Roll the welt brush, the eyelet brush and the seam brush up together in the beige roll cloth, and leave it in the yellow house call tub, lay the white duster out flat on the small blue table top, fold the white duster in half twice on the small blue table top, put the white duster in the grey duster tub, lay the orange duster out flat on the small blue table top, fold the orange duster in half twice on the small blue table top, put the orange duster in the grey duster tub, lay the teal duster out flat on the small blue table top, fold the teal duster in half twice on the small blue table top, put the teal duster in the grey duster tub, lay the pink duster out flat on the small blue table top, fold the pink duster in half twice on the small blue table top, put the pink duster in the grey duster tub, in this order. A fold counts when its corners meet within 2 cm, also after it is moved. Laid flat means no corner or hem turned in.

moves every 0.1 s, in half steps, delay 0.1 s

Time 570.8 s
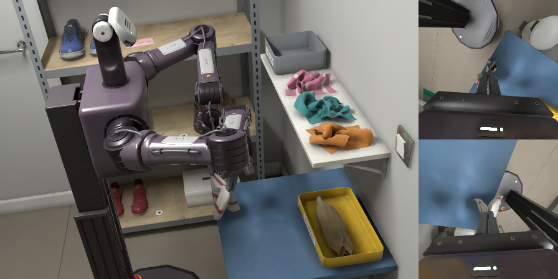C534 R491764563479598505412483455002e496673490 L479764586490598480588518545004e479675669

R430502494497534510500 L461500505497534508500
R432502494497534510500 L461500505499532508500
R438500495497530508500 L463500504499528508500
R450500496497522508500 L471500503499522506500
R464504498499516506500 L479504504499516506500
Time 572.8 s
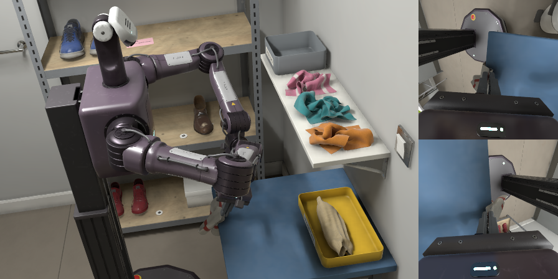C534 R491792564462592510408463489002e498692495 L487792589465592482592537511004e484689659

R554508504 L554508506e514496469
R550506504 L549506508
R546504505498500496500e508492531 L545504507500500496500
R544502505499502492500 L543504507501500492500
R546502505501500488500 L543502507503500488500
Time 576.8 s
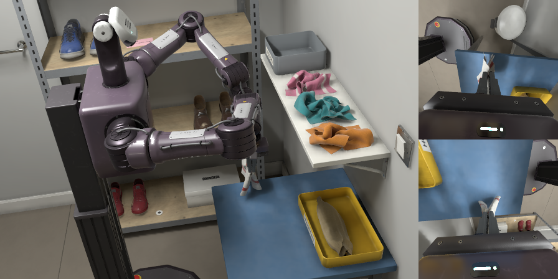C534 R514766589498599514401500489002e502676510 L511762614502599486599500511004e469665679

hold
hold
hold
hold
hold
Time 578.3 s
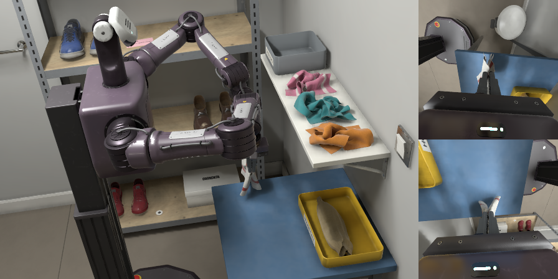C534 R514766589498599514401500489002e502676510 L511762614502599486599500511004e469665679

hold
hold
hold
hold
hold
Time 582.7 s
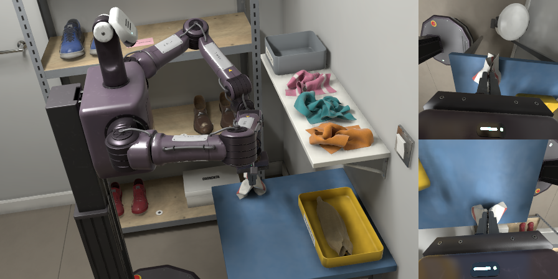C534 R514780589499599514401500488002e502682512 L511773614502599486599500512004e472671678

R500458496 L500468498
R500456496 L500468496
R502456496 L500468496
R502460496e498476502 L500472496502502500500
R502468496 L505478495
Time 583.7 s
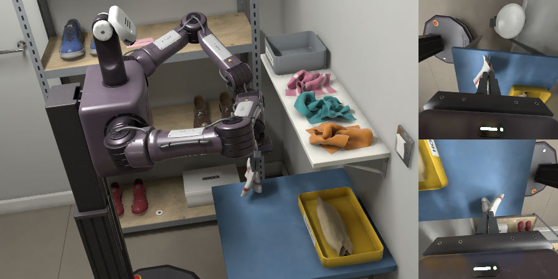C534 R519763585498599513401500488002e501673507 L516761610502599487599500512004e474665673

R526488467 L526492467
R524490469 L524494469
R517492476 L517496478
R510494485 L510496485
R503498492
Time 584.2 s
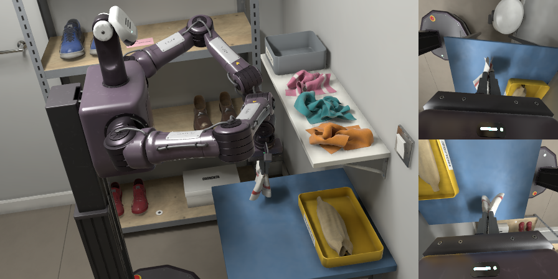C534 R525760577498599513401500488002e500672502 L522760602501599487599500512004e478665666

hold
hold
L498498500
hold
R498498500
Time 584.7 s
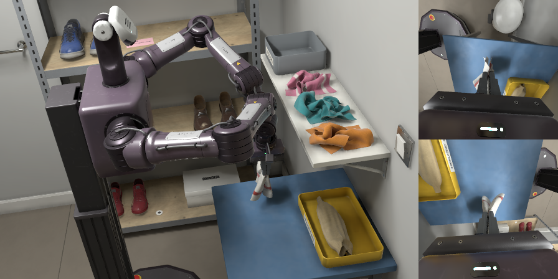C534 R526760577498599513401500488002e500672502 L523760602502599487599500512004e479665666

hold
hold
hold
hold
hold
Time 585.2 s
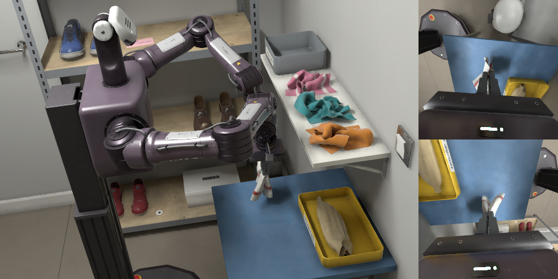C534 R526760577498599513401500488002e500672502 L523760601502599487599500512004e479665666

hold
hold
R482498498500500502500 L482498498500500502500
R462496496499500506500 L462498496500500504500
R438496495499500510500e495498489 L438496493499500508500e493498511
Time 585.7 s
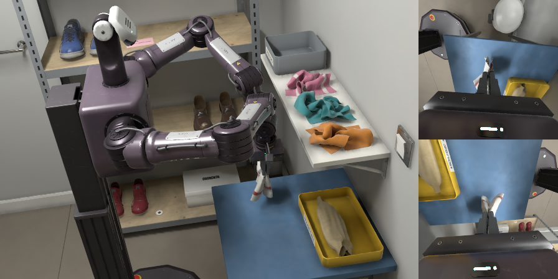C534 R523760577497599513401498488002e499672500 L520760601500599487599501512004e478665667

R418494492500502514500e496500485 L419496490496500514500e488498517
R406494491500502516500 L409496489496500516500
R403494488498500516500 L405496489498500518500
R407498489498500518500e495492491 L409498489498500518500
R413498490498500518500e495486493 L415498490498500518500
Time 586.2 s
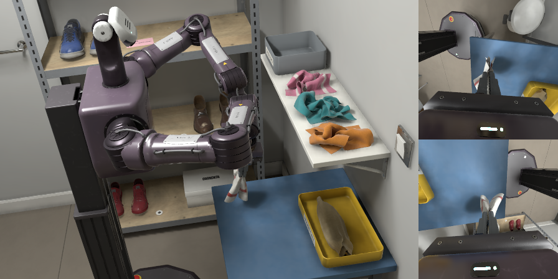C534 R500759574484598512402485489002e498672495 L498759598487598484598515512004e475666672

R413500490498500520500e497498494 L413502490498500520500
R413504490497500522500 L411504489498500520500
R419508490498500520500 L417506490498500520500e502516504
R427510491498500518500 L427510491498500520500e502514502
R442518493498500516500 L442520493498500516500
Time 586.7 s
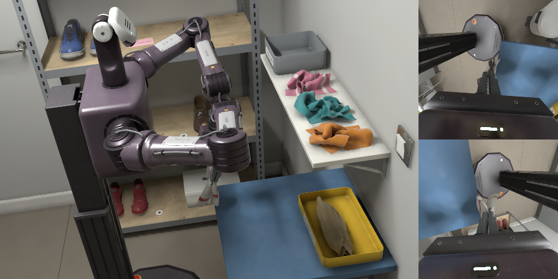C534 R477760572466594510406468489002e497674493 L475760596470594482594532511004e474670675

R460530495498500514500 L460532495499500512500
R472552497499500510500 L472552497499500510500
R478572497499500508500 L480570498499500508500
R488576499 L488576499500500504500
R498572500 L496572500e514538484
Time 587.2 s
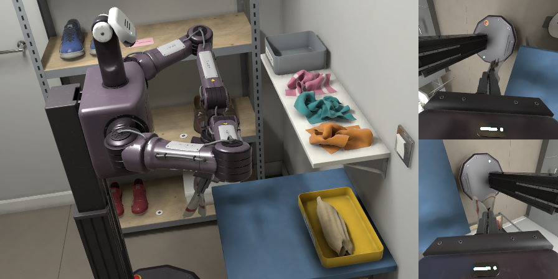C534 R468774571456590509410457490002e499685496 L466774595461590481590542511004e477681673

R504564500e503542512 L504566498e513532479
R510558499e501536512 L512558501e510526483
R518540500 L518540502
R526522503 L526522503
R532514504 L534514504
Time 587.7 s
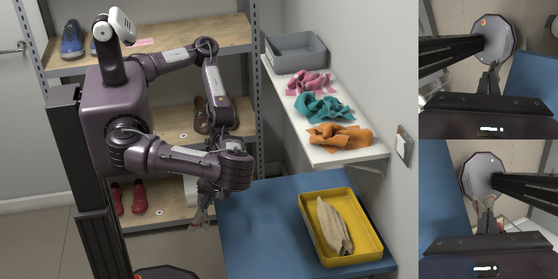C534 R472789571457590509410458489002e499693499 L469789595460590481590542511004e480687668

R538510504 L538510504500500500500
R542508505 L540506505
R542506505 L540504505
R538504504 L540504505
R536502504 L536502504
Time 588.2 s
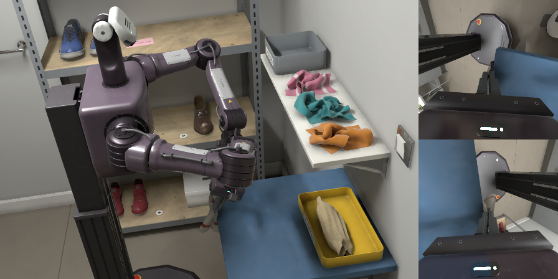C534 R483792572457590509410458490002e500693503 L480792596460590481590542511004e481688665

R536502504 L534502504
R536500504 L536502504
R534500504 L536502504
R534500504 L534500504
R534502504 L532500504
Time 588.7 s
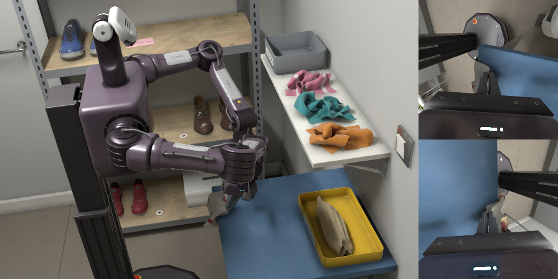C534 R493793573457590509410458490002e501692507 L491793598460590481590542511004e483688661

R532502504e505494525 L532500504e511492475
R530500504 L530502504e509492475
R530500504 L532500504e511502479
R530502504 L530502504e509508479
R532502504500500498500 L532502504500500498500e505504478
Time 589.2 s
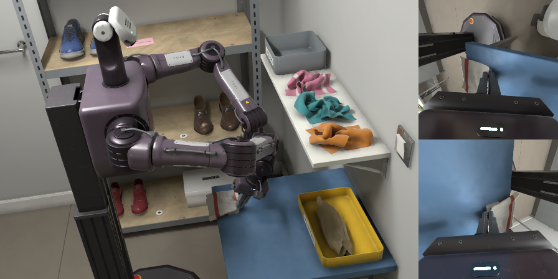C534 R503794575457590509410458490002e502691513 L500793599460590481590542511004e485687656

R534502504500500496500 L532502504500500496500e509502479
R532504502501500494500 L532504504501500494500e509500479
R528504501 L530502502501500494500
R526502503500500496500 L526500503501500494500
R518502502500500496500 L518502504
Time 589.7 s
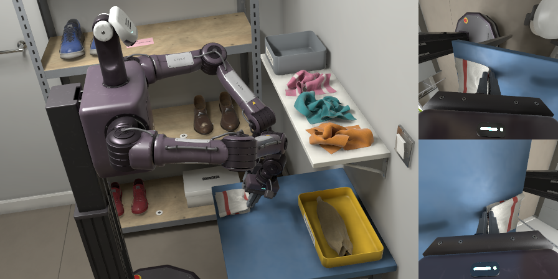C534 R512795576460591509409461489002e502691517 L509794600464591482592538511004e486687652

R510500501 L512502501500500498500
R504500500
hold
hold
hold
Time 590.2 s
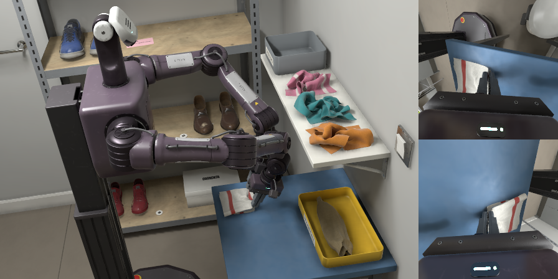C534 R514795576461592509408462489002e502691518 L512795600465592482592537511004e487687651

hold
R498498498500500500510 L498498500500500500504
R498498498500500500506
R498498500500500500510 L498498500500500500508
hold
R498498500500500498506 L498500500500500500513
L500500500
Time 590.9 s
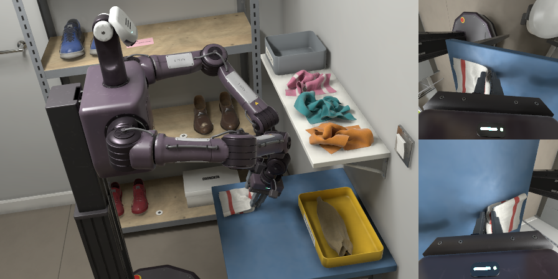C534 R515795576461592509408462489018e502691518 L512795600465592482592537511018e487687651

R500498498500500500506 L500498500500500500505
R502498498
R502498500500500498503 L500496502500500498504
R502486500503496494500 L504486504501500494500
R504472500503494488503 L505474505501500490500
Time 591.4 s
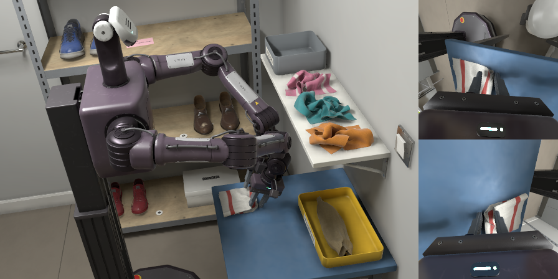C534 R516794576463592510407464488027e502690517 L513794600466592482593536511027e487686652

R506460501504490482500 L505462507502500484500
R506456501506488481500 L505456511502500482500
R504470500 L501470506
R500490500502498496500 L498490502500500498503
hold
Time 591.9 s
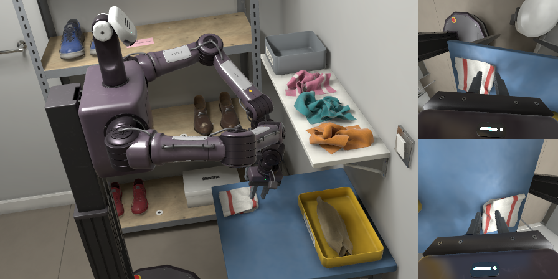C534 R517786576474596511405476480030e502684511 L514786602476596483596526511027e484680659

L500500500
hold
hold
R496498500
hold
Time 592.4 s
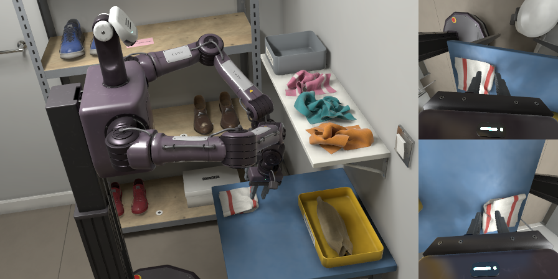C534 R517786576474596511405476480030e502684511 L514786602476596483596526511030e484680659

hold
R498498500500496500500 L498498502500500498500
R496498500500492498500 L495496505
R494496501501486494500 L495492511500500496500
R492494501501482492500 L492490517501500494500
R490492503503476490500 L489490521501500492500
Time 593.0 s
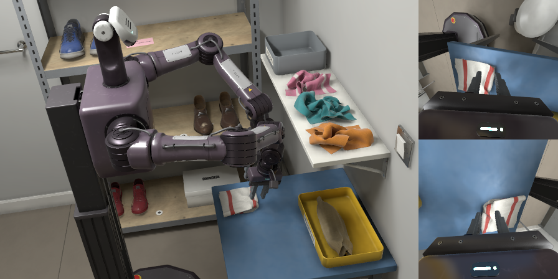C534 R517786577475596510406479472030e502682511 L514785604478596483596524511030e483679662

R490492503503470488500 L487488525499500492500
R490492503503468488500e501476508 L487486527499500490500
R487492505503466488500 L489486527501500490500
R487490505503466488500 L489486527501500492500
R490492503503466488500 L489486527499500492500
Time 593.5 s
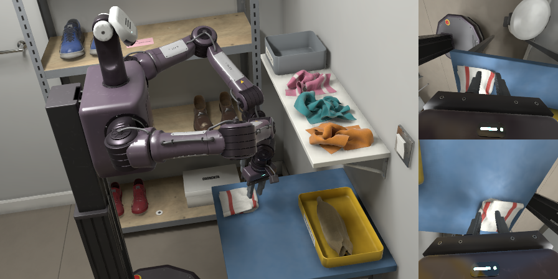C534 R514784578483598507417489445030e502677513 L511782611487598483598515511030e477676672

R490492503503466490500 L487488525499500492500
R487492505503466490500 L487488525501500492500e479484526
R487492505505466491500 L489488527501500492500
R488492503505466491500 L487488525501498492500
R490492503503464490500 L487488525501498494500
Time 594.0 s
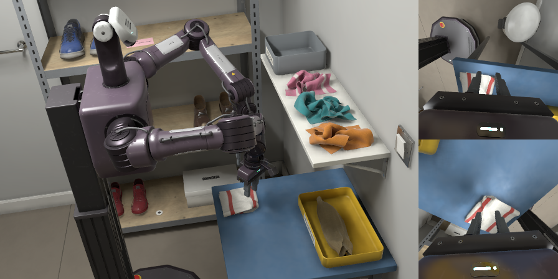C534 R512782579491599506439499421030e502673513 L508779619495598483599508512030e470672681

R487494505503464490500 L487488525501500494500
R487494507503466490500e498484514 L489490525501500494500
R487494505501466492500e498482514 L487490523501500494500
R487494505501464494500e498486514 L487490521501500494500
R487496505503464494500e497486512 L487492521500500496500
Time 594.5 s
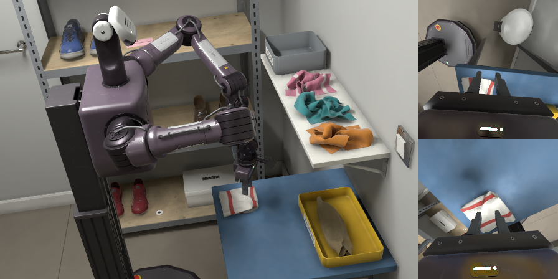C534 R509781581497600506469505405030e501668516 L505776625500599483599502512030e463671687

R487496505503466494500e497486512 L487494521
R485498506500464496500e498492516 L488494519500500498500e480510518
R485498506498464498500 L488494517e480514518
R485500506498464498500 L488498517e484512514
R485502506498464498500 L488498515e487508511
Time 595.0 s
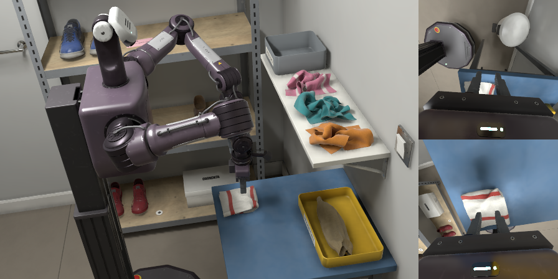C534 R505780583499600506504506400030e500665520 L502775631503599483599500512030e456673693

R485502506498464500500 L488498513
R485502508500464500500 L488496513
R487504509500464498500 L488496513
R485506508498464498500 L488498513
R487504509498466500500 L488498513
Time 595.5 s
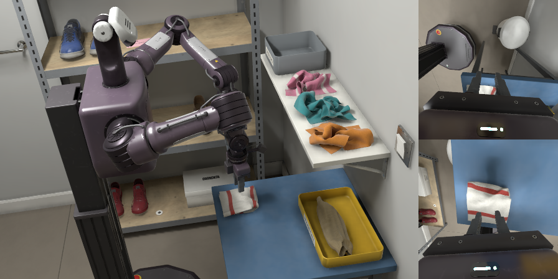C534 R502781586498600504538504408030e499663526 L500775635503599483599500512030e452674696

R487504509498466500500 L490498513
R485506508500464500500 L491496511
R487506511500464500500 L489496511
R487506511500464500500 L489498511
R487506511500464498500e492494531 L491498511e487512509
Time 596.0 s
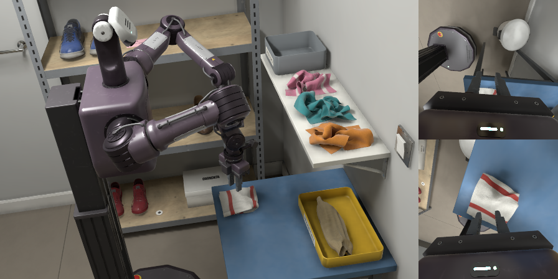C534 R498783589497600502567503426030e498663532 L497774639503599483599500512030e447674698

R487506511498464498500 L489498511e485516510
R485506510498464500500e497504522 L488498513
R485508508500464500500e503518510 L491498511
R487508509500464498500e501514512 L491498509
R487508511500464498500e498508518 L491496509
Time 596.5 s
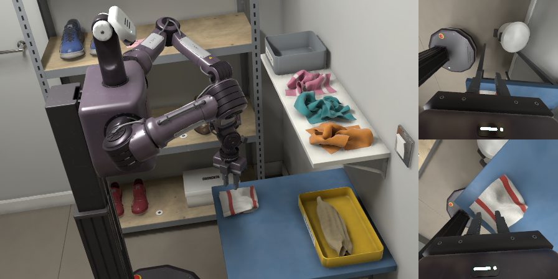C534 R495786592498600500589502454030e497663538 L495774643503599483599500512030e443677700

R484508512500464500500e500516514 L489496511
R484508512500464500500e503522510 L489498511
R487508511500466498500e503520508 L491498509
R487508511500466498497e501516512 L491498509
R489508509500468500497e498514514 L491498507
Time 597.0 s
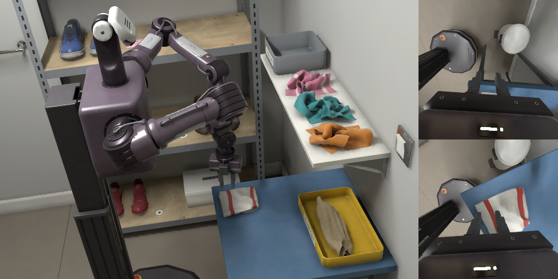C534 R491788596499600499599501486030e498668542 L493774646503599483599499512030e438677702

R489506509500472500500e501514508 L491498507
R489504507502478500497e501518506 L491498505
R491504505502482498497e502514502 L494498503
R496502504500488498500 L496498502
R496500502500492500500 L498498502
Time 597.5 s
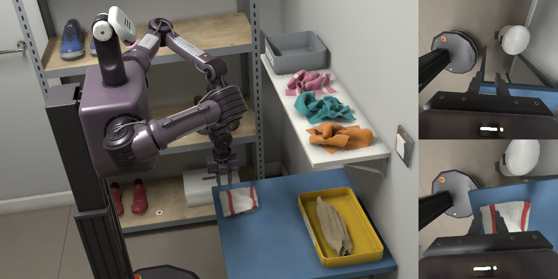C534 R489790598500600500600500509027e498671543 L491774648503599483599499512030e436678703

hold
R498500498
hold
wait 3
L496498496
R498498496
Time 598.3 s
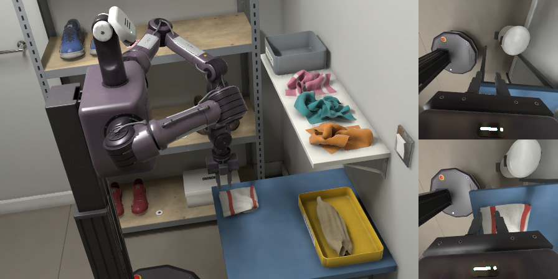C534 R489790599500600500599500512027e498671543 L491774648503599483599500512030e436678703

L498498496
hold
hold
hold
R496512498e504522498
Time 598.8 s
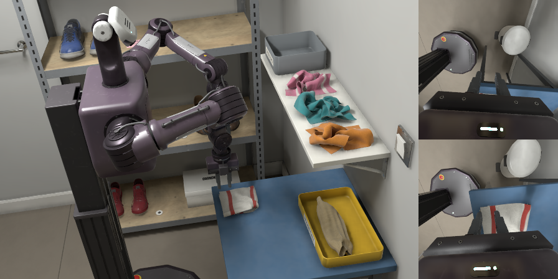C534 R489790598500600500599500512027e498671543 L491774648503599483599500512030e436678703

R496526500e509544495
R496532500
R496528498
R496516500
hold
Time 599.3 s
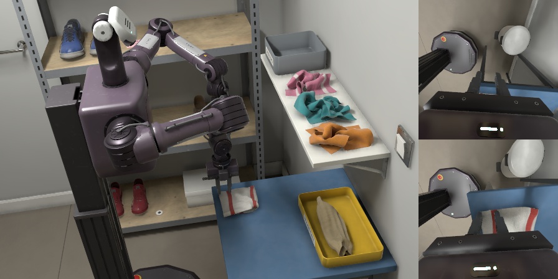C534 R488797599499600500599501512027e499678543 L491774648503599483599500512030e436678703

R498500498
hold
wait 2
R498498498502500498500
hold
R500500498
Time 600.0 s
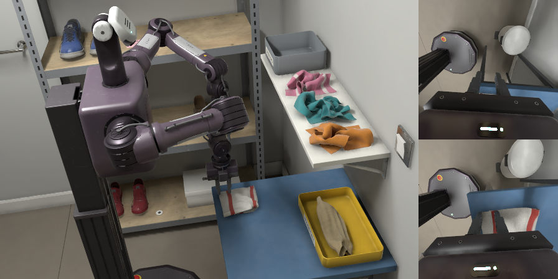C534 R488797599500600500599500512027e499678543 L491774648503599483599500512030e436678703

R500502498
R498502498
R498502498
R498504498500500500493
hold
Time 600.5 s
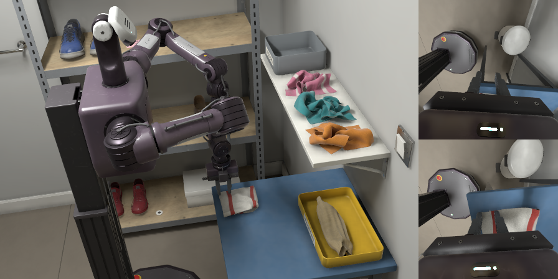C534 R488798599500600500599500512027e499679543 L491774648503599483599500512030e436678703

hold
hold
R498502498
hold
R496502498500500500493
R492502497
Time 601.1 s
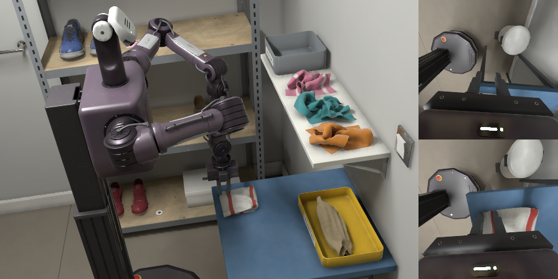C534 R489798599500600500599499512015e499679543 L491774648503599483599500512030e436678703

R488502497500498500495
R486502496
R488502497500500500495
R488504497
R488502497
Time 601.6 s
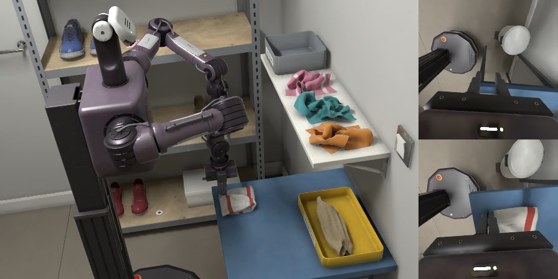C534 R487798598501600500599499512002e499679543 L491774648503599483599500512030e436678703

R486502496
R488502497
hold
hold
hold
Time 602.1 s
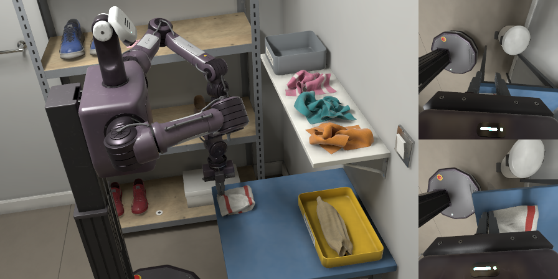C534 R485798598501600500599499512002e499679544 L491774648503599483599500512030e436678703

R501484494500512502500
R505464491500522504500 L498498500500502502500
R509462489502528502500
R508470487502532502500
R510476487502534502500 L499498494
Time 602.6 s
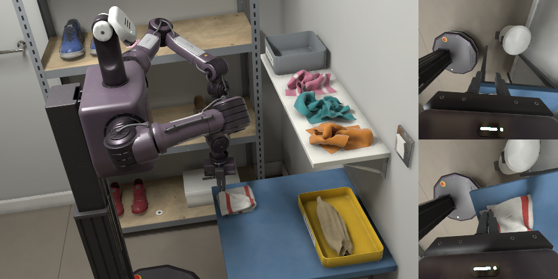C534 R487791596499600501600501492002e500676537 L491774648501598483599501511030e436678703

R510480487502536502500 L499500492
R510484485502536502500 L497500490
R508484487502536502500 L497500488
R508486485502536502500 L497500488
R510486485504536502500 L495500487
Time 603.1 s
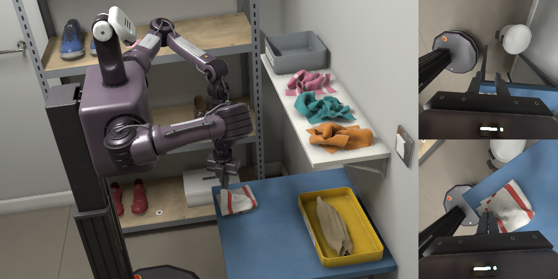C534 R490786593497600503591504458002e502676529 L491774646501599483599500511030e438678702

R510488487504536500500 L496502485
R508490485502536500500 L498502484
R508490485502536502500 L498500482
R510490487504536502500 L498500482
R508492487504536502500 L496502481
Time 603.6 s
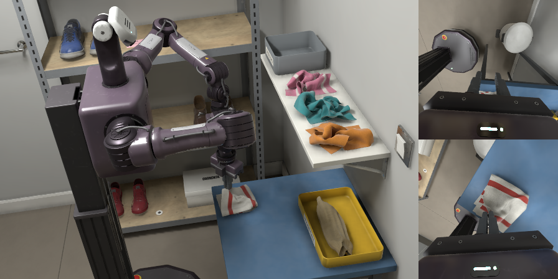C534 R493784589498600507571507430002e502678520 L490775642501599483599501511030e441678701

R508492487504536502500e499500476 L496502481
R508494487502536502500 L496502483e517496492
R508494485502536502500 L496502483
R508496487502536502500 L498502482
R508498485502536502500 L496504481
